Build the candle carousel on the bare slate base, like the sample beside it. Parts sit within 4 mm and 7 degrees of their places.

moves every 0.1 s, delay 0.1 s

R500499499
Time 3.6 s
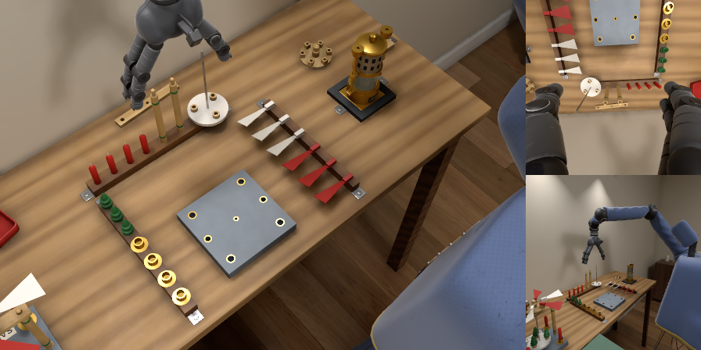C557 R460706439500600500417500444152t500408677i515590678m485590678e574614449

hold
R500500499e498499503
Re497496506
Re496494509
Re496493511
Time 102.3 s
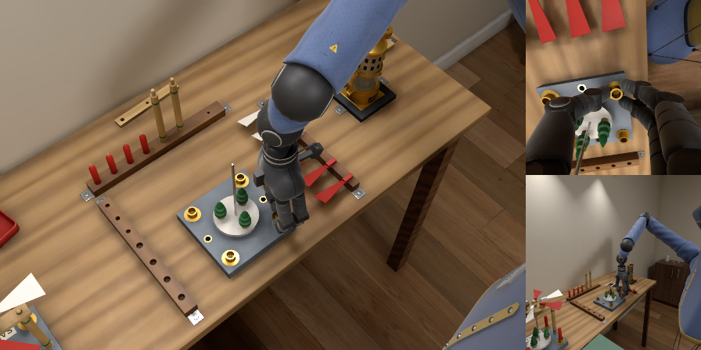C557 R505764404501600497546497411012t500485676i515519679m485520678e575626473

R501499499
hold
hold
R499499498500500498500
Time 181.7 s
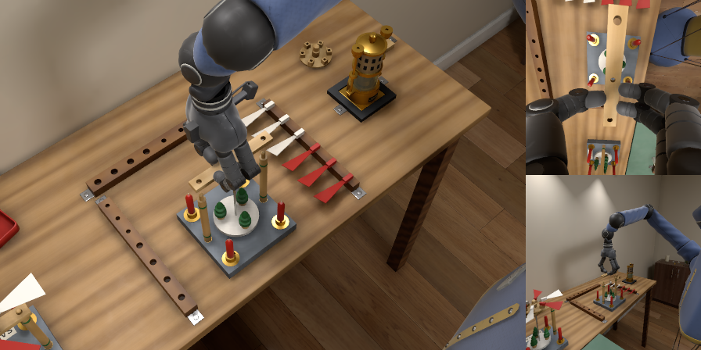C557 R479723400501600499566498425015t500478659i515516660m485515660e571612458

R500504498
R500506498
R500507498
R500508499
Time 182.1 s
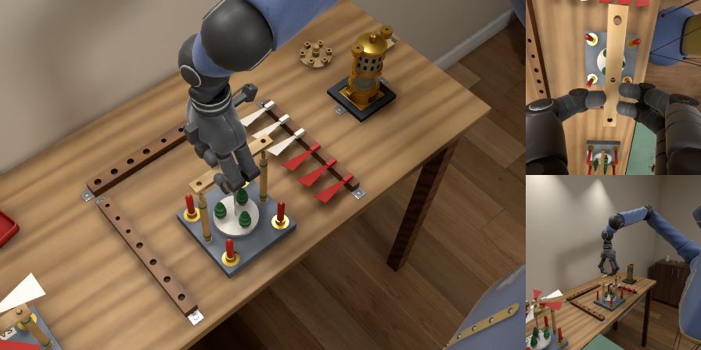C557 R479725400502600498566497425015t500478659i515516660m485515660e570614459

R500508499
R500508499
R500507498
R501507498
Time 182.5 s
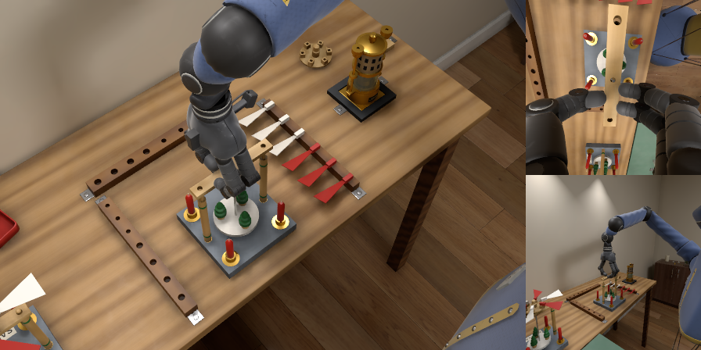C557 R479728400502600498566497425015t500478659i515516660m485515660e569616460

R501508498
R500508499
R500507499
R500507498
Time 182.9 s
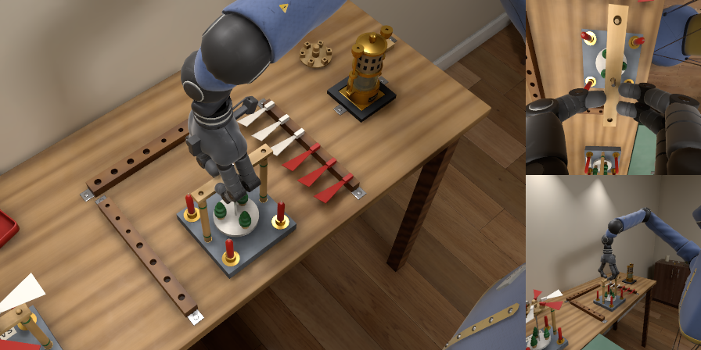C557 R479732400502600498566497425015t500478659i515516660m485515660e568618461

hold
hold
R501499499
hold
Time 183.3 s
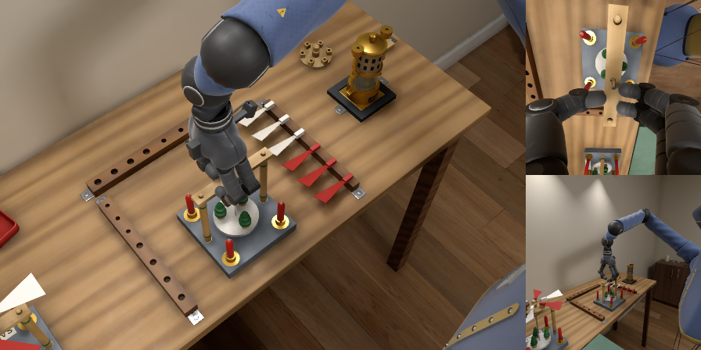C557 R479734400502600498566497425015t500478659i515516660m485515660e567619461

Rt500504499m500496499
Rt500501500i500499500m500499500
Rt500499500i500501500m500501500
Rt500498500i500503500m500503500
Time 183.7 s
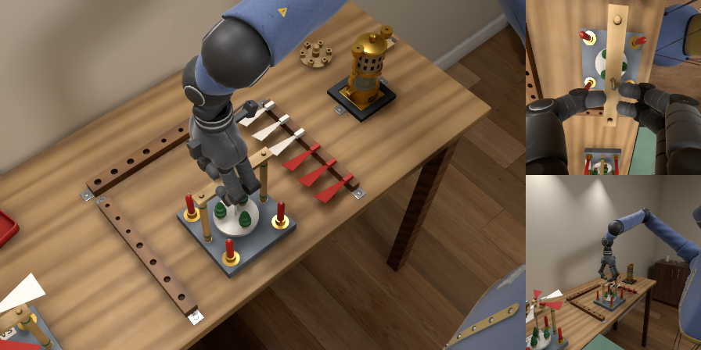C557 R479734400502600498566497425015t500478659i515516660m485515660e567620461

Rt500496500i500504500m500504500
Rt500494500i500507500m500507500
Rt500494500i500509500m500510500
hold
Ri500505500
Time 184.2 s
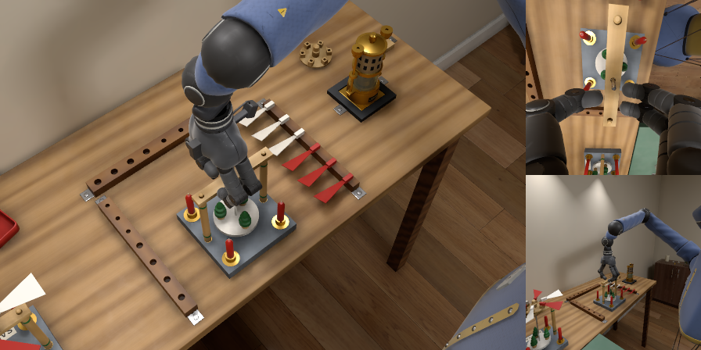C557 R479734400502600498566497425027t500473659i515522660m485522660e567620461

hold
hold
hold
R500497498
R500485498e504491495
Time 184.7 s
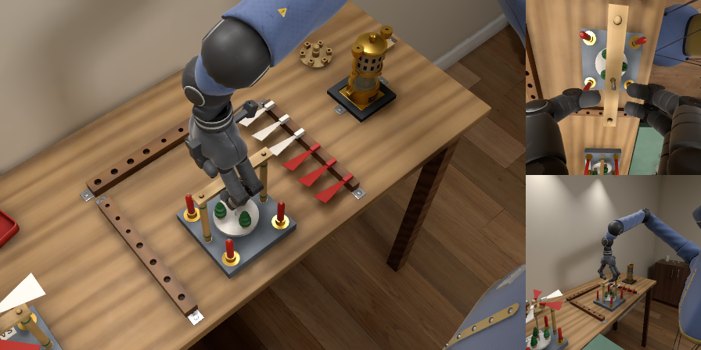C557 R479734400502600498566497425034t500471659i515527660m485527660e567620461

R501471500
R507463504
R515464512
R524477526
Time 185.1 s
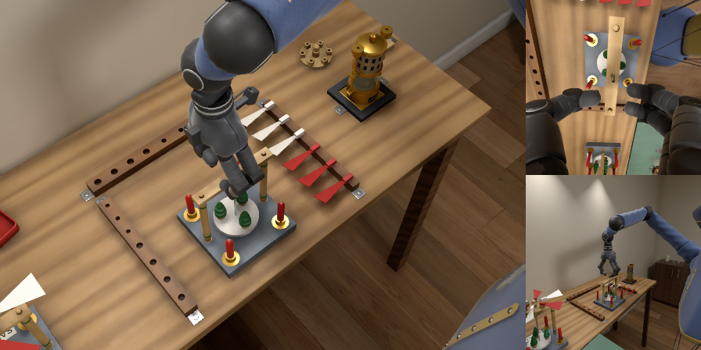C557 R480725401502600498566497425034t500471659i515527660m485527660e572614460

R529494538500498500500e536498522
R521507547500496500500e530505523
R510512551500495499500e521509520
R500516551500494499500e511512516
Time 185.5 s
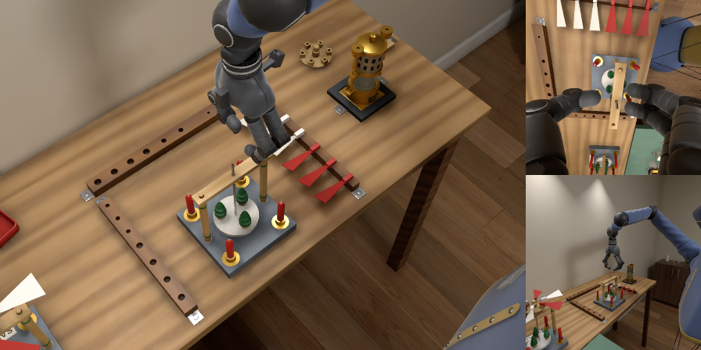C557 R490720417501600498568498427034t500471659i515527660m485527660e587612468

R496517551501493500500e507512514
R496517551501493500500e506512514
R499517552501493500500e506512513
R502517552501493500500e508512513
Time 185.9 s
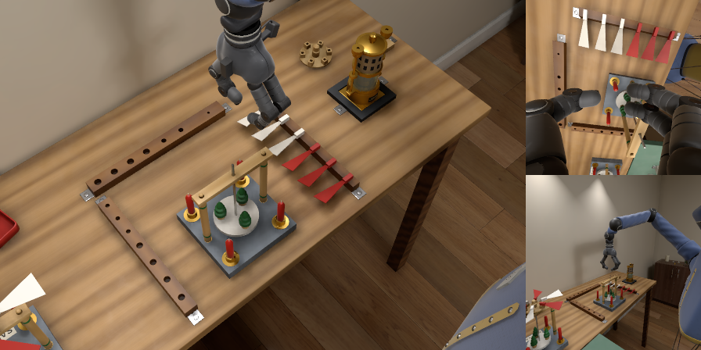C557 R489728440502600497575497434034t500471659i515527660m485527660e591617475

R504517551501493500500e509512513
R508516551501493500500e511511514
R511516550501493501500e513511514
R515515550501493501500e515511514
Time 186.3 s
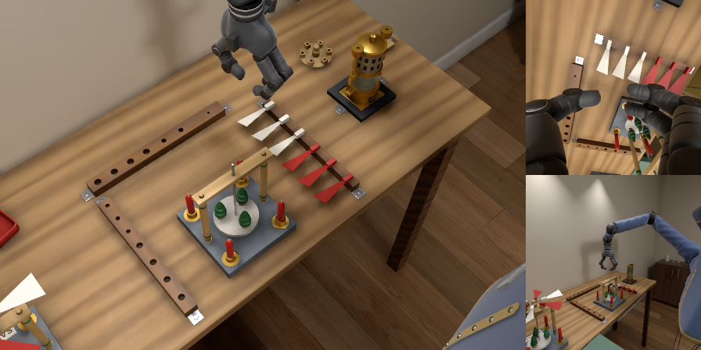C557 R491736463503600497581496442034t500471659i515527660m485527660e596622480

R518515549501493500500e516511514
R521514547501494500500e517510513
R524514547501494500500e519510513
R527514546501493500500e520511513
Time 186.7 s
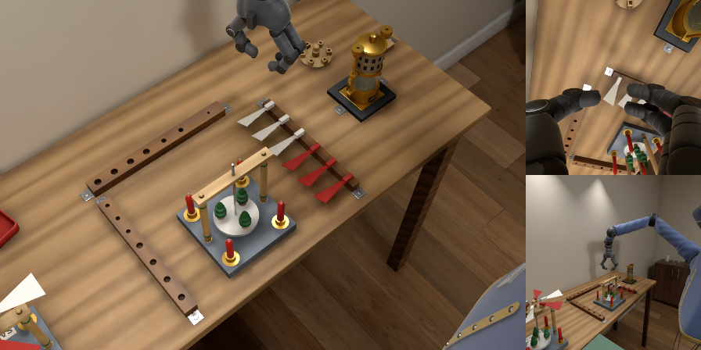C557 R498743485503600498587496451034t500471659i515527660m485527660e603625486

R528513544501493500500e522518517
R529513544501493500500e523524520
R529513544501493500500
R529513545501494500500
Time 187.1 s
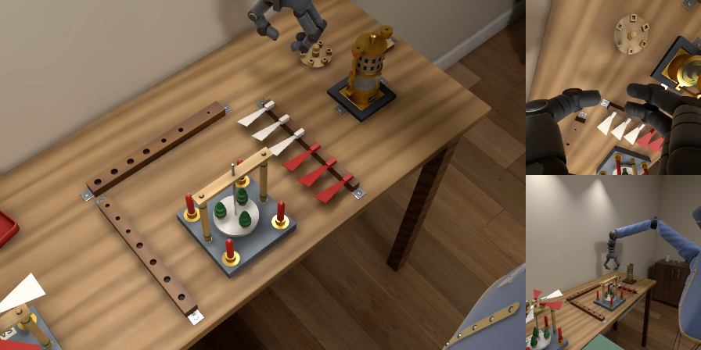C557 R510749505503600498592496460034t500471659i515527660m485527660e614632493

R529513543501494500500
R529513543501493500500e517518512
R527514537501493499500e516523514
R516513507501495499500
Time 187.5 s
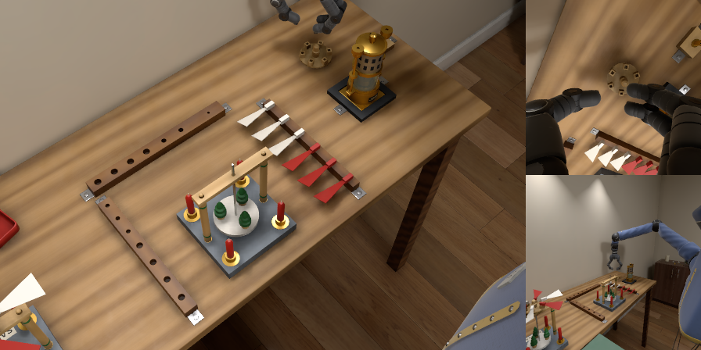C557 R523756525503600498595496470034t500471659i515527660m485527660e623638498

R503512475501496500500
R496516469
R497521480
R499516491
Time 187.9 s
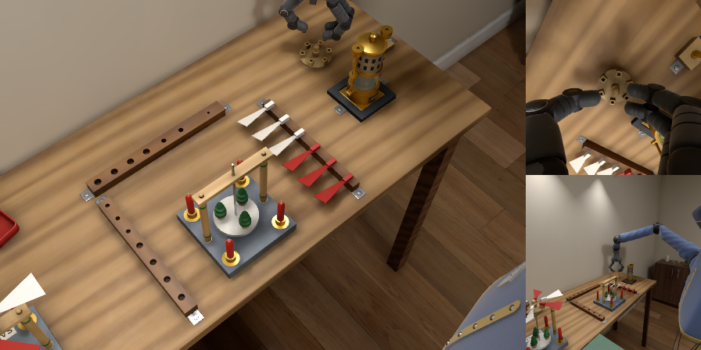C557 R526762522504600500597496476034t500471659i515527660m485527660e626643501

hold
hold
hold
R499498498
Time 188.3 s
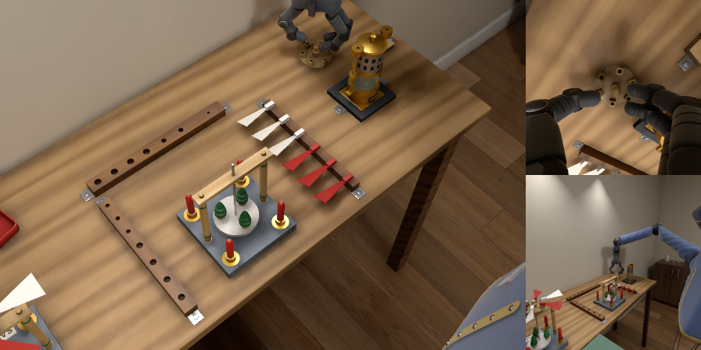C557 R526767520504600499597496475034t500471659i515527660m485527660e626645502

hold
hold
R499498499
hold
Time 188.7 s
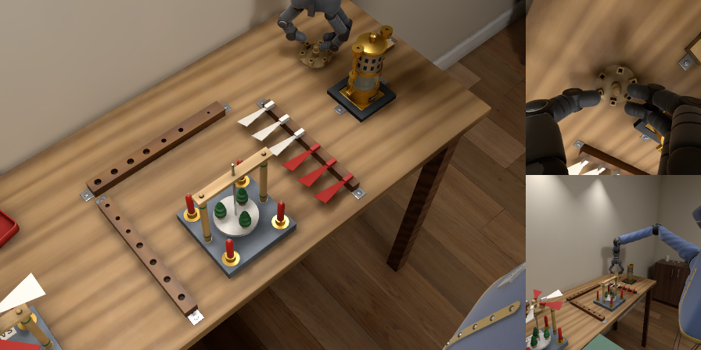C557 R526767520504600499597496475034t500471659i515527660m485527660e626645502

hold
hold
R502503499t500508500i500495500m500495500
R504508499
R503511499i500495500m500495499
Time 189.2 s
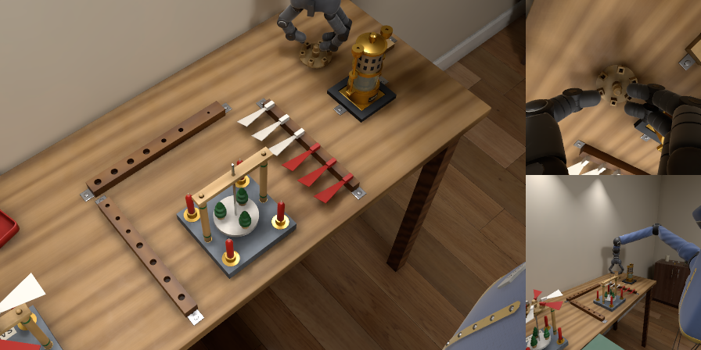C557 R526767520504600499597496475032t500472659i515527660m485527660e626646502

R501510498i500495500m500495499
R500507498t500502500i500495500m500495500
R500504498i500495500m500495500
Rt500503499i500495500m500495500
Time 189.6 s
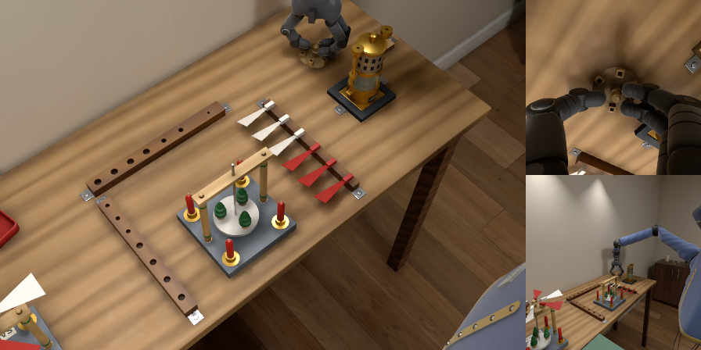C557 R526772520504600499597496475019t500479659i515520660m485520660e626648503

R501499499t500503499i500495500m500495500
Rt500504500i500495500m500495500
Ri500495500m500495500
Rt500504500i500495500m500495500
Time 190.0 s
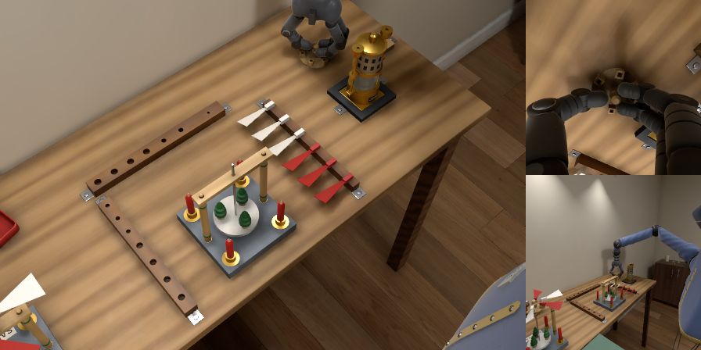C557 R527773520504600499597496475010t500482658i515515660m485515660e626649504

Rt500504500i500495500m500495500
Rt500504500i500495500m500495500
Rt500500499i500499500m500499500
Rt500501499i500499499m500499499
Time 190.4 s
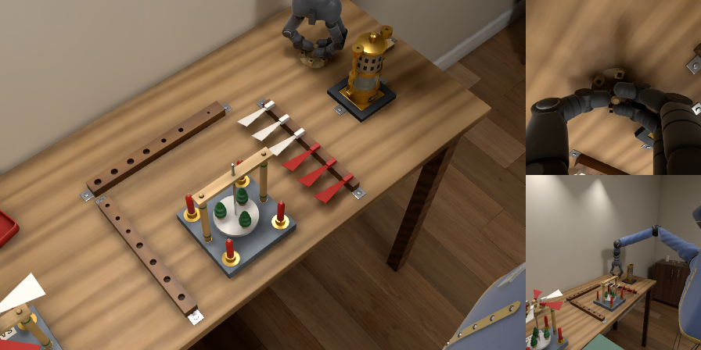C557 R526773520504600499597496475001t500486659i515509660m485510660e626649504

R501498498t500502498
hold
Rt500503499i500498499m500498499
hold
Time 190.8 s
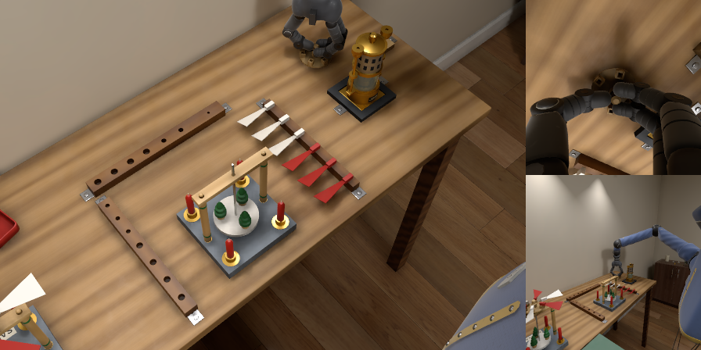C557 R527773520504600499597496475001t500486658i515509660m485509660e626649504

R500498499
R500494499i500498499m500497499
R501487499m500498499e497494497
R497478496500501499500
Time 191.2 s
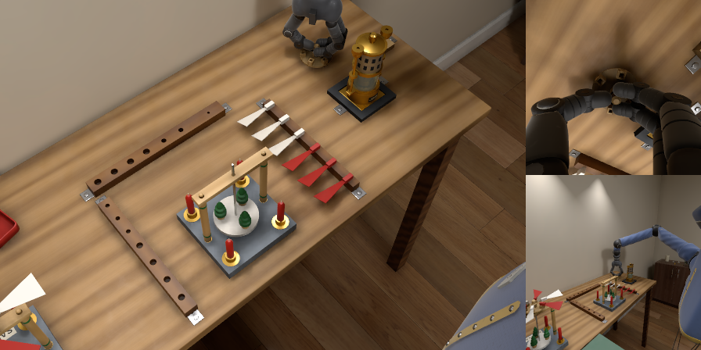C557 R527772520504600499597496475000t500487658i515508660m485509660e626648503

R491469491500503500500i500499500
R482468484500504500500
R471471476500504500500
R463477469500504499500e465489489
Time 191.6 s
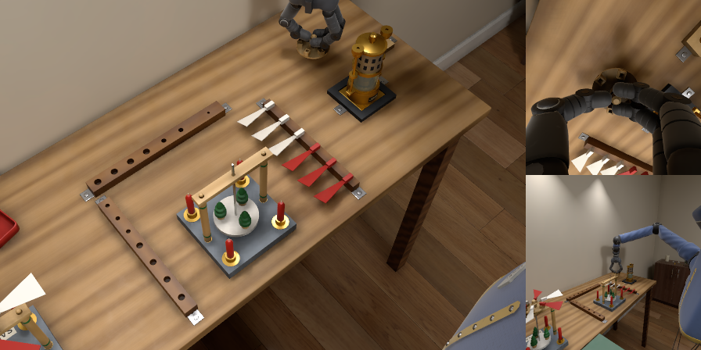C557 R523761517504600499596496472000t500487658i515508660m485509660e624643501

R460479467500504499500e463490488
R461478467500504500500e465491488
R462478467500505500500e466492487
R463478467500505500500e466493486
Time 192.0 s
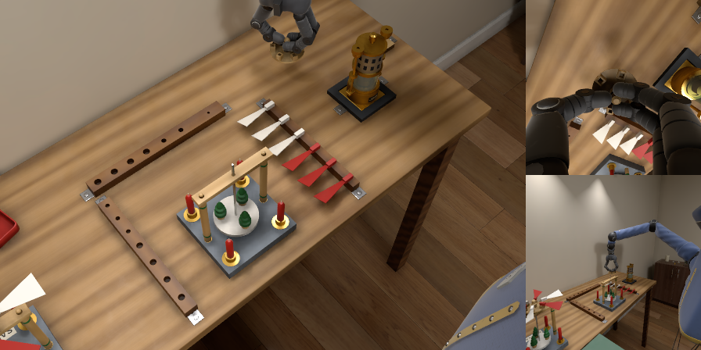C557 R506752503504600499594496466000t500487658i515508660m485509660e610637495

R462478466500505500500e465493485
R464477464499504501500e468493485
R467477462500504501500e470490482
R471477459500505500500e473481475
